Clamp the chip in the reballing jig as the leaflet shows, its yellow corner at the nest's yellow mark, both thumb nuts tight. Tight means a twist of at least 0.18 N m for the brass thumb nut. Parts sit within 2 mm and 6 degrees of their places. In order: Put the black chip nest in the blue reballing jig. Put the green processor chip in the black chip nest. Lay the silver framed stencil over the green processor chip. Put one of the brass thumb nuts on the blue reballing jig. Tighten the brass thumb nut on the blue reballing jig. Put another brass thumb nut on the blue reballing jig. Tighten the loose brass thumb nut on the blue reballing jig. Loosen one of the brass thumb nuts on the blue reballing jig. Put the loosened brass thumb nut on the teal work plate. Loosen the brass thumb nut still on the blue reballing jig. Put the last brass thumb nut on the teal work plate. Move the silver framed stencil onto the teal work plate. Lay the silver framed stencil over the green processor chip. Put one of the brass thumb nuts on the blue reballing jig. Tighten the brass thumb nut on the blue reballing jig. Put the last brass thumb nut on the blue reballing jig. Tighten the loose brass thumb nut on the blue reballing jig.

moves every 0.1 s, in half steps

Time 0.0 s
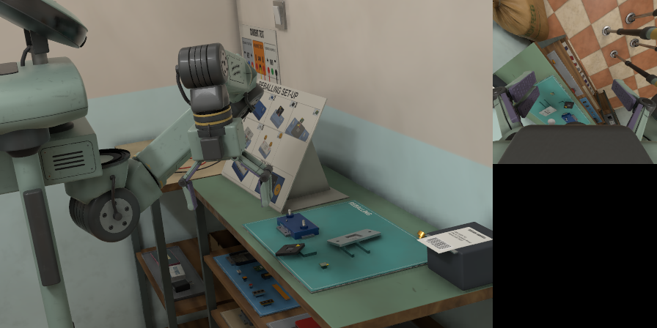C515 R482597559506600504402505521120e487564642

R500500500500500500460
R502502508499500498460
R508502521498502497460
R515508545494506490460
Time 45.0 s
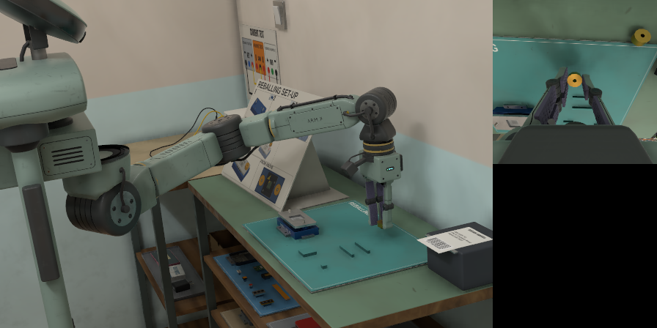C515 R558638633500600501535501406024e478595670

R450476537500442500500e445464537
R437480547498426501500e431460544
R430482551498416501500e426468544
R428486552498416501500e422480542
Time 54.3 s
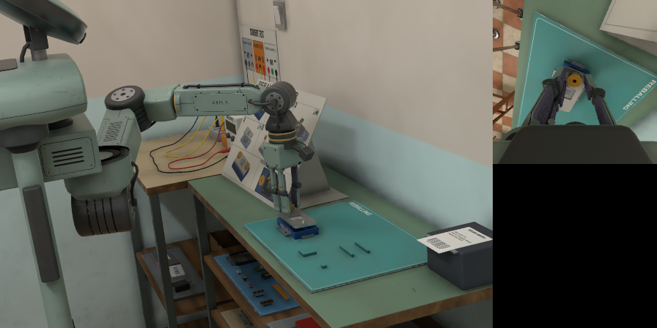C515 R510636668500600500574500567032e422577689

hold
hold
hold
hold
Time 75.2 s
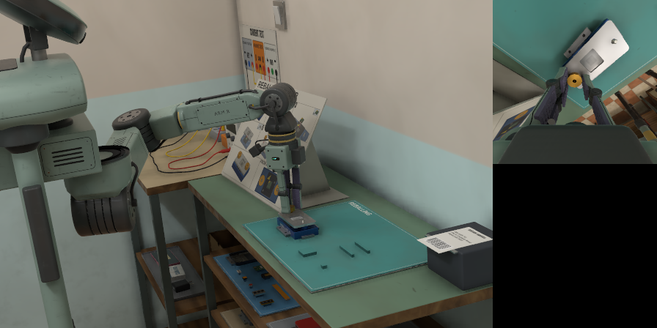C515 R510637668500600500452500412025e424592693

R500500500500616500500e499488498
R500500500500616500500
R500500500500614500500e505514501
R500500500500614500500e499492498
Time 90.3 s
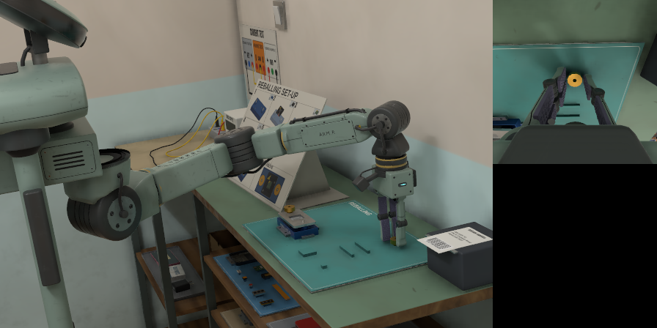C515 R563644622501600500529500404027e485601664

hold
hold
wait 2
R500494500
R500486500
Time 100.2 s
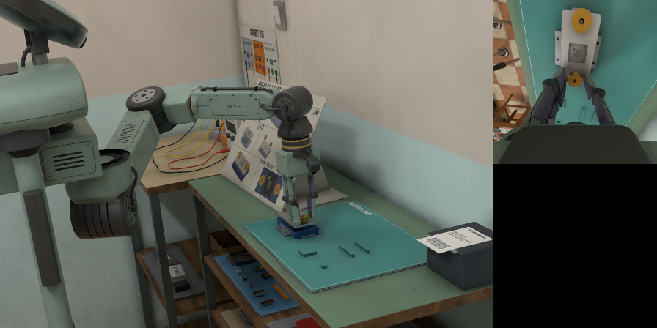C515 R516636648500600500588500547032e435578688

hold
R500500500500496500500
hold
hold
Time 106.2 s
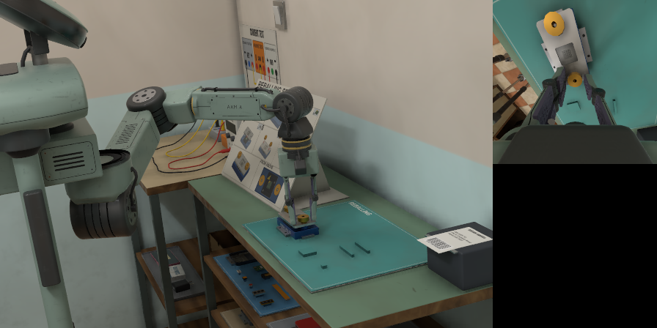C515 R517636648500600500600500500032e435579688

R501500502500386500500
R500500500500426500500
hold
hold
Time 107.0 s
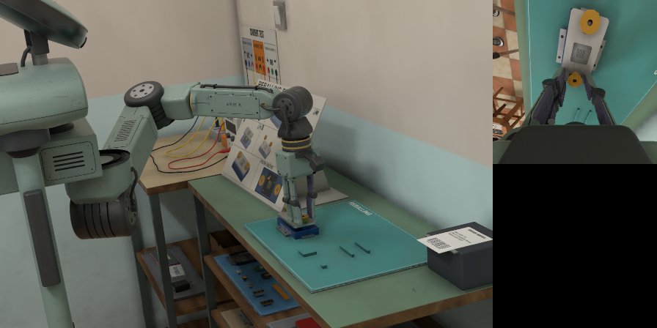C515 R517636648500600500586500552032e434575686

hold
hold
hold
hold
hold
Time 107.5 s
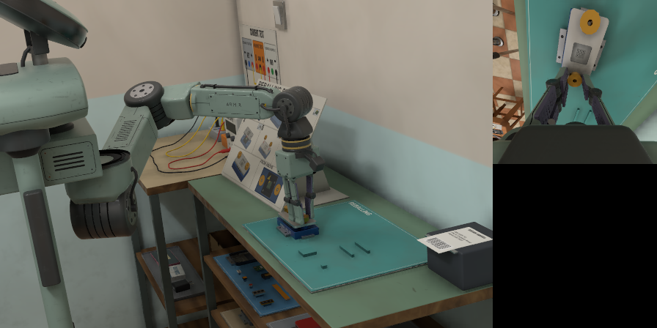C515 R517636648500600500586500552024e434575686

R500500500500510500500
R500500500500550500500e502510503
R500500500500594500500
R500500500500618500500
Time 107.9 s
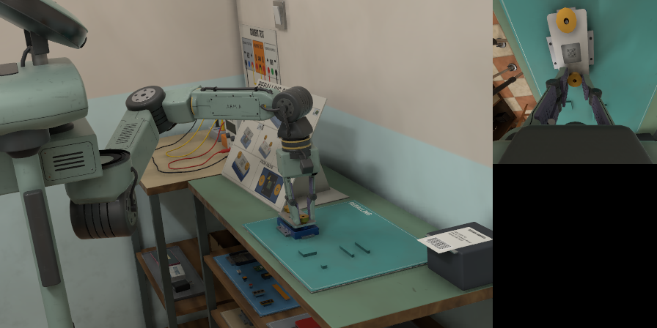C515 R517636648500600500600500508024e435578687

R500500500500622500500e509540511
R500500500500622500500
R500500500500620500500e511536507
R500500500500620500500
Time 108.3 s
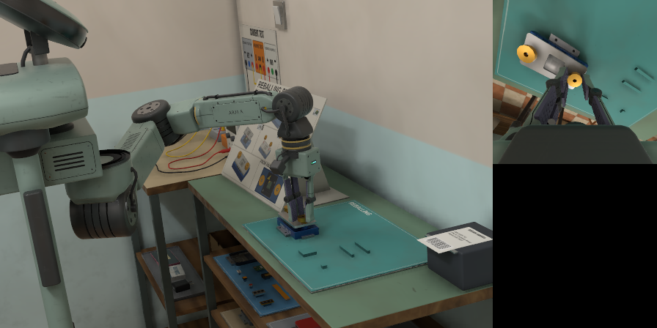C515 R517636648500600500569500427024e437587690

R500500500500618500500e508528505
R500502500500622500500e507522503
R500502500500620500500e500500500
R500502500500620500500e502500499
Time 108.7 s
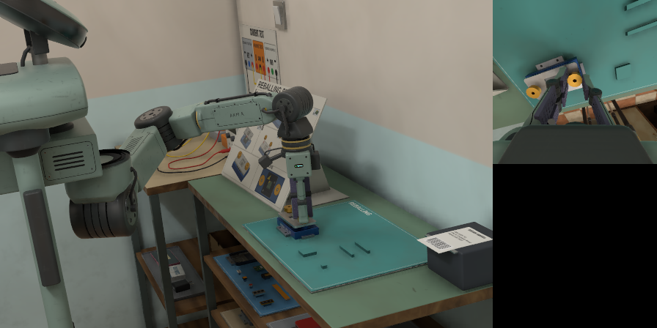C515 R517636648500600500486500401024e438591690

R500502500500622500500e498502501
R500502500500622500500e497494499
R500502500500622500500e500500500
R500502500500620500500e498502501
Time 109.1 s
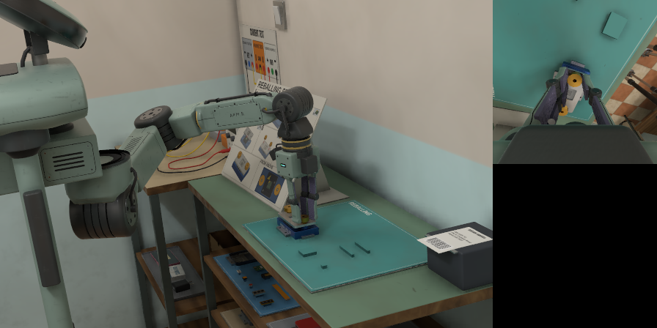C515 R516636648500600500420500439024e438591690

R500502500500622500500e498500501
R500502500500620500500e501508502
R500502500500616500500e497502502
R500502500500588500500e495488499
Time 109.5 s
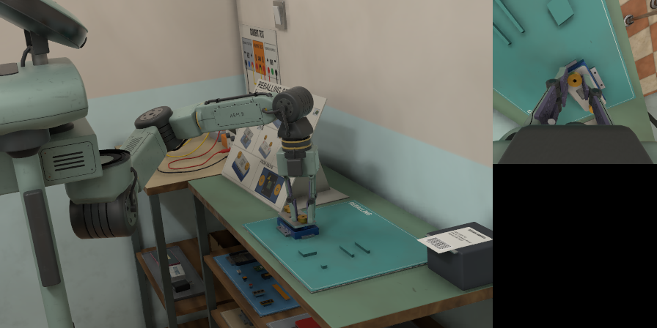C515 R516636648500600500405500531024e438591690

R500502500500556500500
R500502500500544500500e498502501
R500502500500540500500
R500502500500540500500
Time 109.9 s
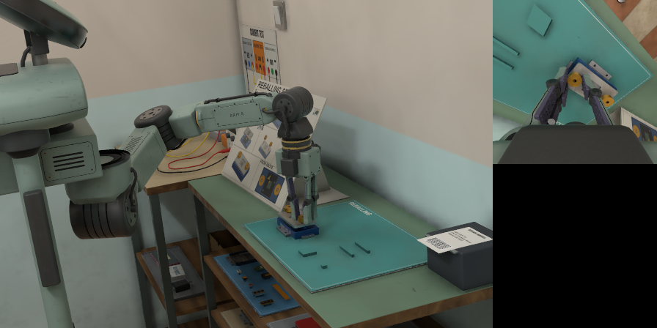C515 R517636648500600500420500560024e438591690

R500502500500546500500
R500502500500572500500e496494500
R500502500500602500500e493486500
R500502500500618500500
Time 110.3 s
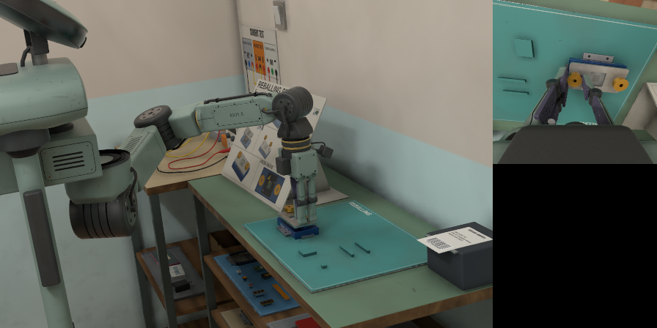C515 R517636648500600500469500595024e438590690

R500502500500614500510e507524503
R500502500500570500508
R500502500500526500500
hold
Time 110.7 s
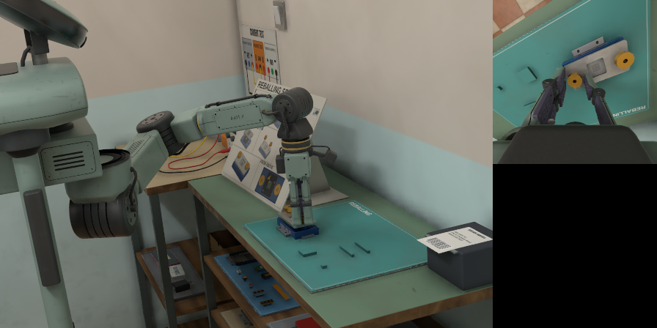C515 R517637648500600500511500599032e439594691

R500498500500492500500
R500498500500450500500
R500500500500406500500e493476497
R498500501500384500500e488464495
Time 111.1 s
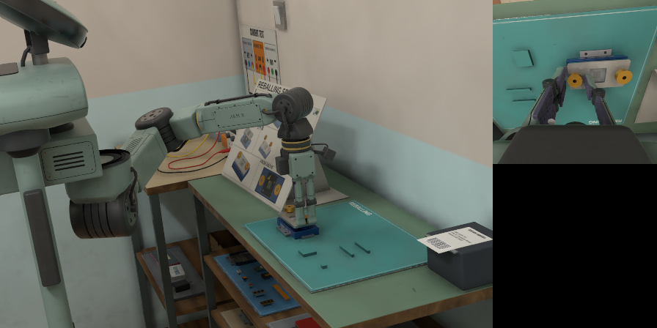C515 R517637648500600500465500594032e438592691

R500498500500380500500
R500500500500380500500e491466493
R500500500500380500500
R499500498499380498500e492464491
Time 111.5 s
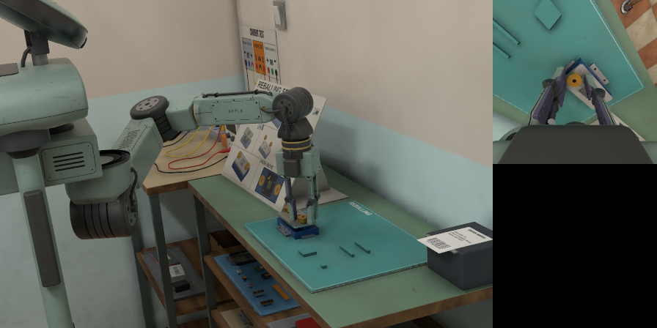C515 R516637648500600500405500531032e436584689

R499500498499380498500e491460489
R500500500500380500500e493472492
R500500500500380500500e499494498
R502500499500380500500
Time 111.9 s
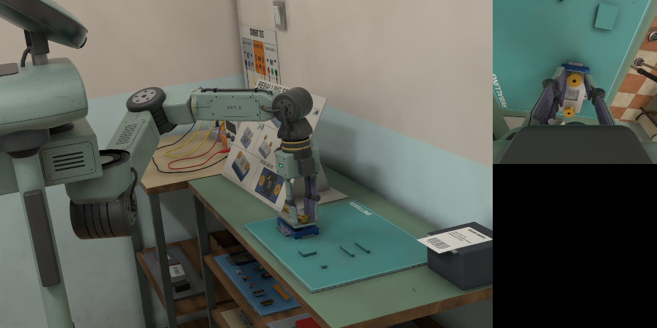C515 R516637648500600500416500445032e435579688

R500500500500378500500e498500501
R500500500499380498500
R500500500499380498500e499508503
R500498500500378500500
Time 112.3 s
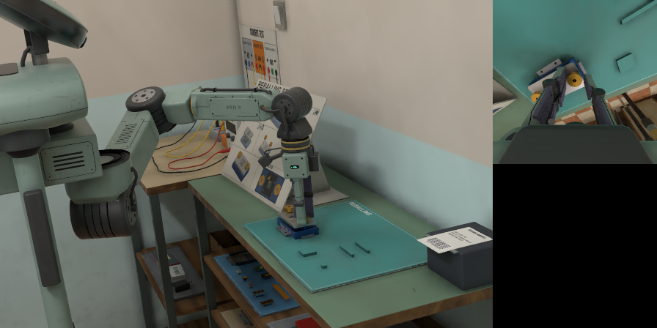C515 R516637648500600500479500402032e435579688

R503500501498380501500e505508501
R501500502500382500500
R500502500500380500500e500502500
R500500500500378500500e500500500
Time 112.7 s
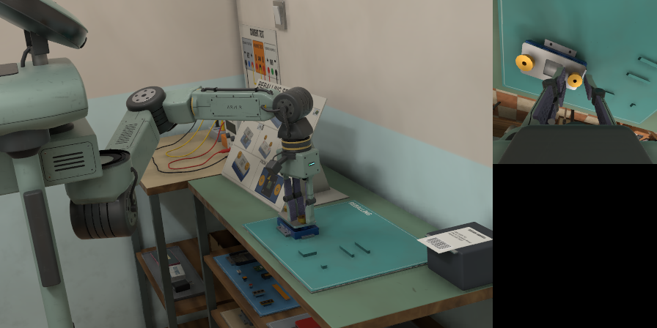C515 R517637648500600500571500430032e435578688

R500500500500378500500e502510503
R500500500500378500500
R500500500500378500500e497494499
R500500500500378500500e499506503
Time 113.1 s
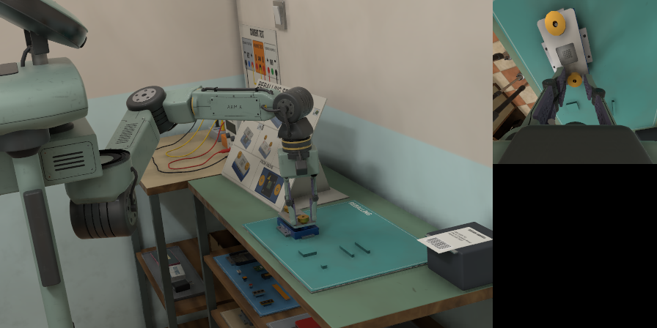C515 R517636648500600500599500513032e435578687

R500500500500390500500
R500500500500430500500
hold
R500500500500496500500
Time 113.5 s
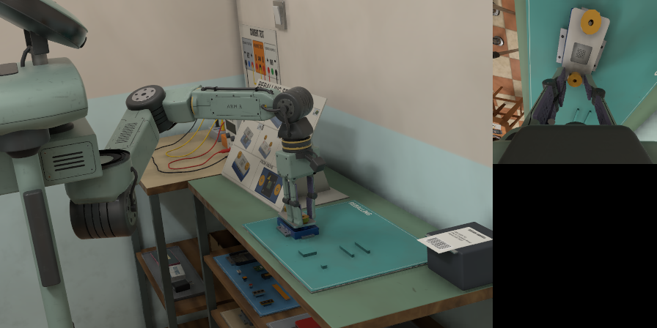C515 R517637648500600500585500553032e435578687

hold
hold
R500500500500500500488
hold
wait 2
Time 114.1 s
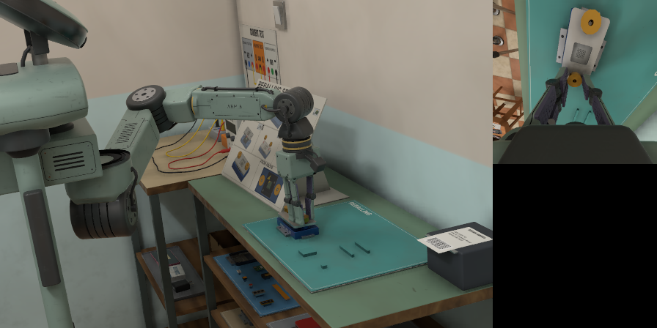C515 R517637648500600500585500553025e435578687

hold
hold
R500500500500510500500
R500500500500550500500
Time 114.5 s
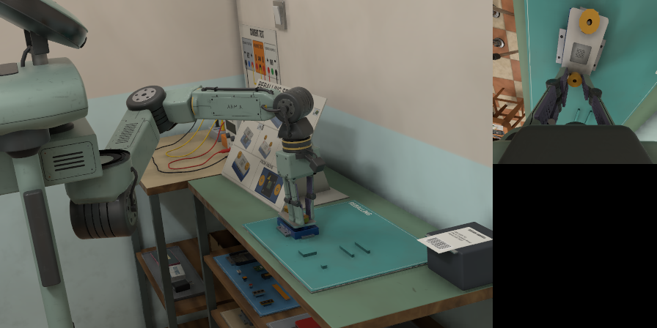C515 R517637648500600500588500547024e435578687

R500500500500590500500e503528510
R500500500500584500500
R500500500500558500500
R500500500500544500500
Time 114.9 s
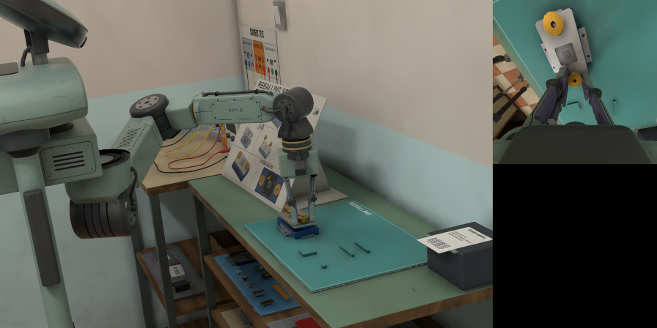C515 R517637648500600500600500495024e436583689

R500500500500540500500
R500500500500540500500e501508502
R500500500500540500500
R500500500500540500500
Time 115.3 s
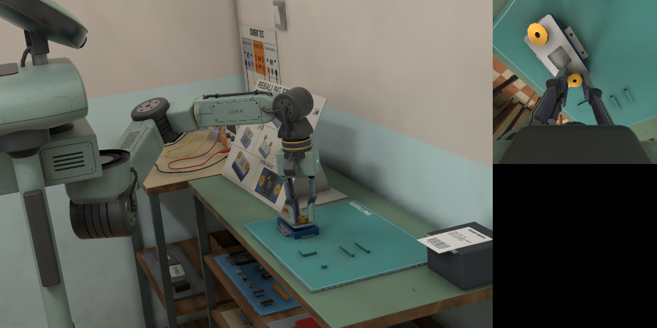C515 R517637648500600500594500466024e437586689

R500500500500542500500
R500500500500542500500
R500500500500540500500e501508502
R500500500500540500500
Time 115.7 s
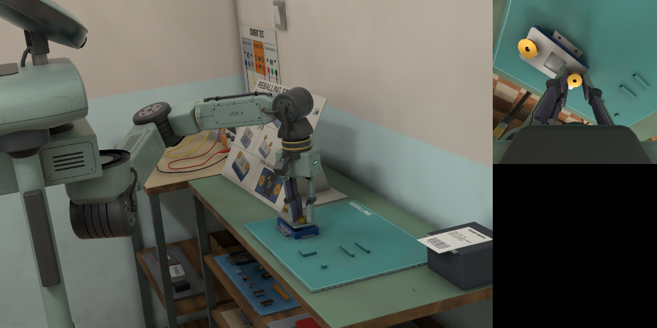C515 R517637648500600500580500440025e437588690

R500500500500540500500
R500500500500496500500
hold
hold
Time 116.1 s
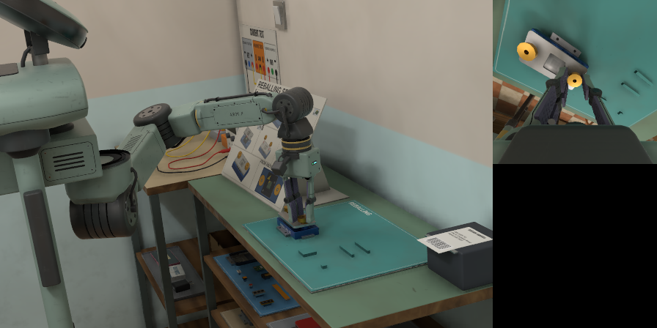C515 R517637648500600500579500438024e438589690

hold
hold
R500500500500500500490
hold
hold
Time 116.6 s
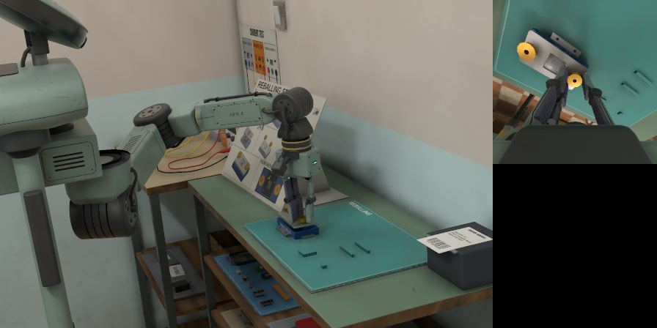C515 R517637648500600500579500438024e438589690

hold
R500500500500502500500
R500500500500532500500e503506501
R500500500500568500500
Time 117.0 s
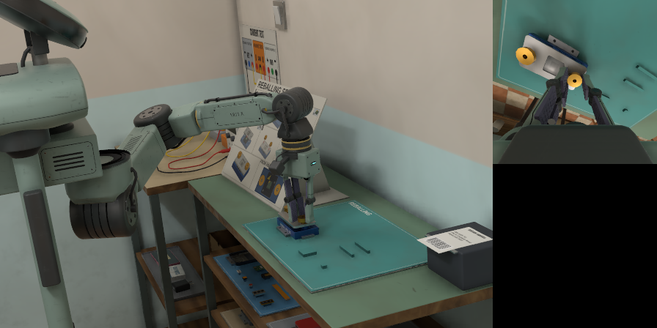C515 R517637648500600500568500426024e438590690

R500500500500586500500e508522502
R500500500500586500500e499492498
R500500500500580500500e493478497
R500500500500570500500
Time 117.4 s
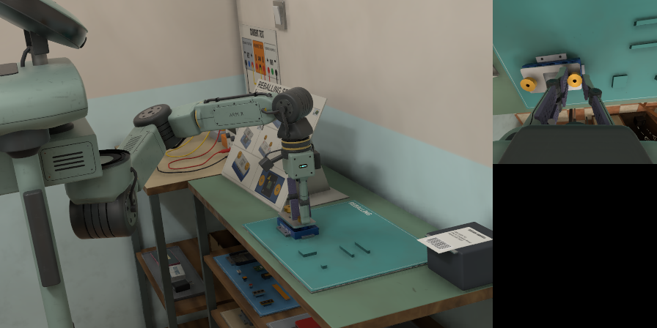C515 R517637648500600500520500402024e438590690

R500500500500562500500
R499500498500556500500
R500500500500548500500
R500500500500538500500e504506500
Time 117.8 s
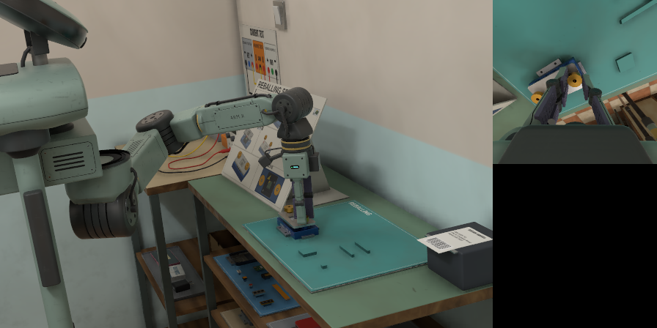C515 R516637648500600500475500403024e439593691

R500500500500524500500
hold
hold
hold
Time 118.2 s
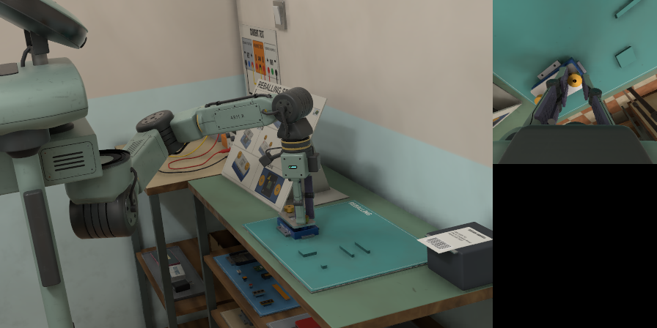C515 R516637648500600500469500405024e439594691

R500500500500520500500e493476497
R500500500500536500500e492470495
R500500500500528500500
hold
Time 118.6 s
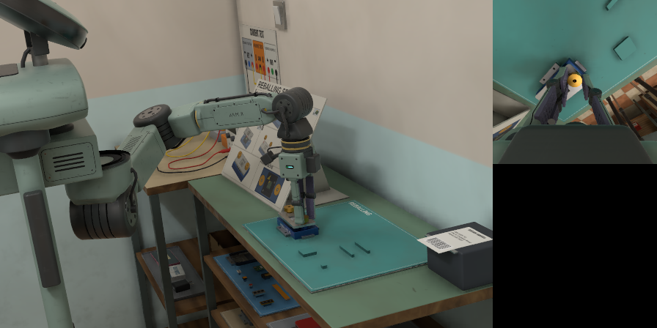C515 R516637648500600500453500412024e438590690

hold
hold
R500500500500502500511
hold
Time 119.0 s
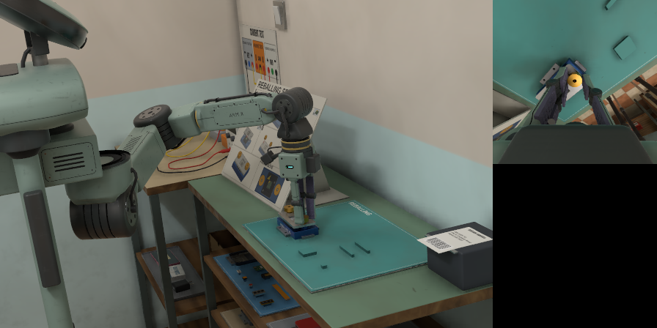C515 R516637648500600500453500412027e438590690

hold
hold
hold
hold
R500484500
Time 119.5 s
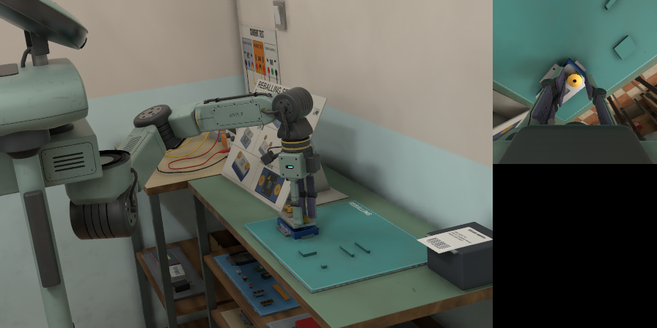C515 R516636648500600500452500412035e438590690

R500466500501500497535
R499448498506500487500
R496436498513500471500e460464498
R492420495522500452500
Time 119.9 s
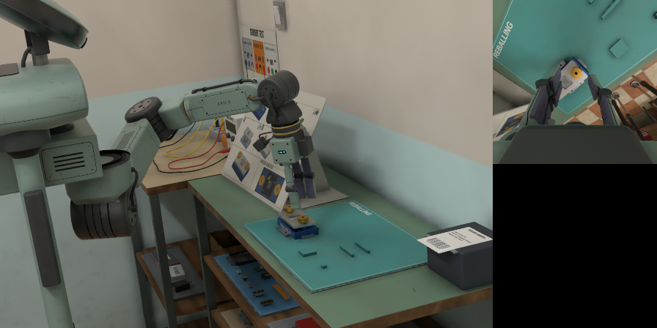C515 R516626648511599505453509412048e434585690

R490412494526500438500
R490420494528500437500
R492438495525500443500
R495466496518500459500e450508502
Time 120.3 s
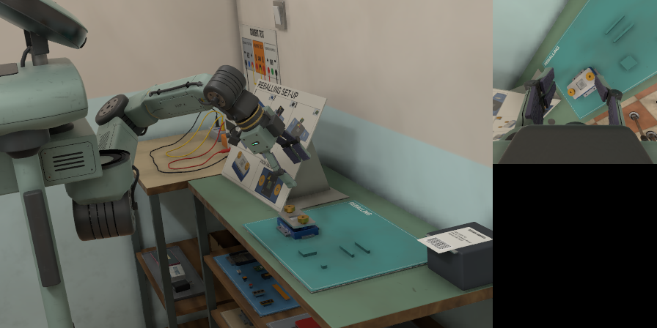C515 R514610647552582523465545418070e417582691

R496490498511500475500e466508502
R499500498505500488500
hold
hold
hold
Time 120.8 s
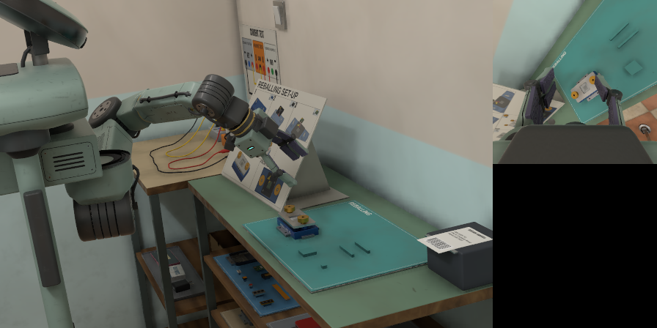C515 R514608646561574527471553420070e413583691

R501502502504508507470
R501504502512518512500
R503506501522536522500
R504508502533554532500
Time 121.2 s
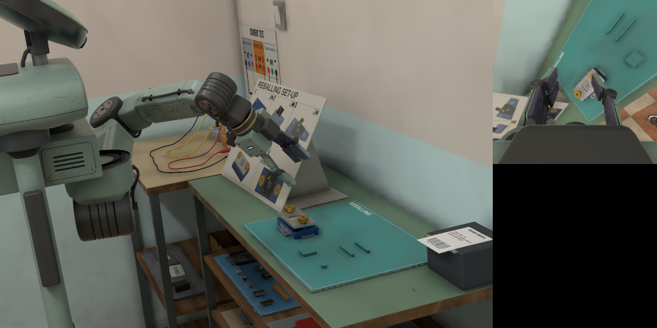C515 R514609646559577526460555427059e414583691

R504512502537568539500e520490498
R504516502540582544500e524490497
R505518504541590545500e531498500
R505520504537592543500e538506501
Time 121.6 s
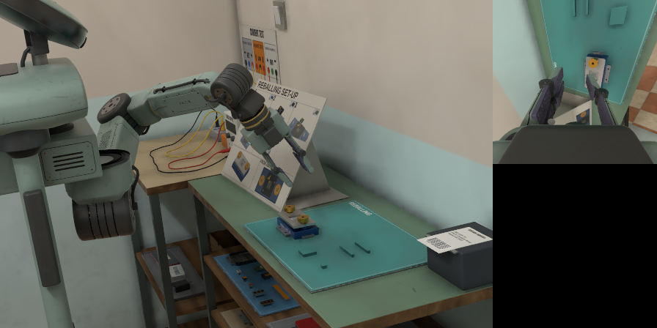C515 R515612647545587519413548487040e419582690

R504522502533594541500e536510502
R504524502530596538500e536512502
R504526502524598537500e536516502
R504526502519600535500e538520501
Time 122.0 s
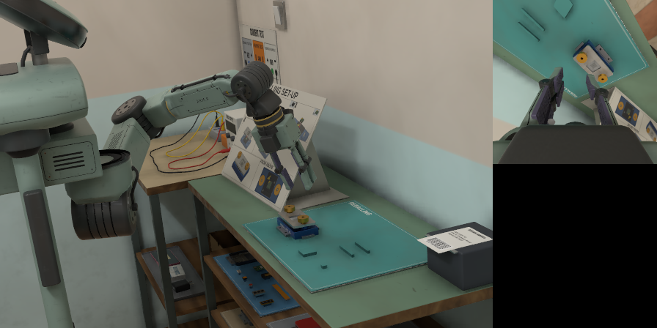C515 R515617648531594513415521549040e427585691

R504528502515602533500e537518499
R504530502513600530500e527498495
R501534502507602528500e527502495
R501534502504596526500e532522499
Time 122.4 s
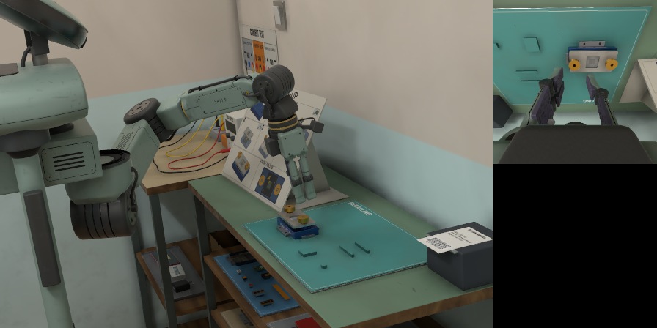C515 R516623648515599506470498595040e434586690

R501534502499586522500e533534501
R503530501498568515500e526530501
R500524500499546510500e519524500
R500516500499526505500e507512500
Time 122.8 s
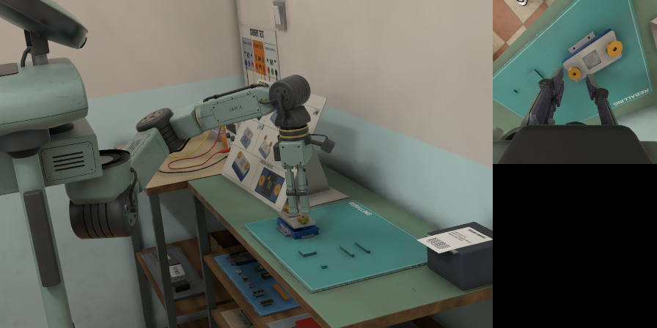C515 R516630648501600500531499595040e439593690

R500508500499512503500e506504499
hold
hold
hold
hold
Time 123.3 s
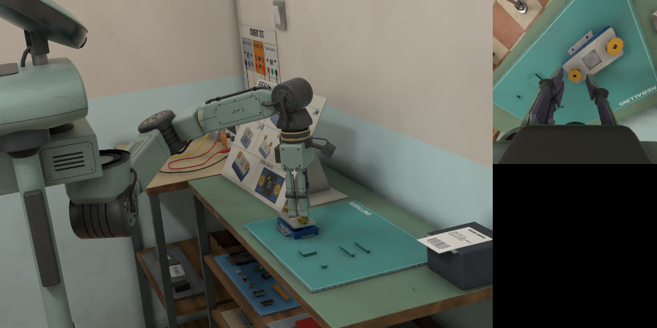C515 R516632648500600500536500593040e440594690

R500508500
R498516501
R498522501
R500522500
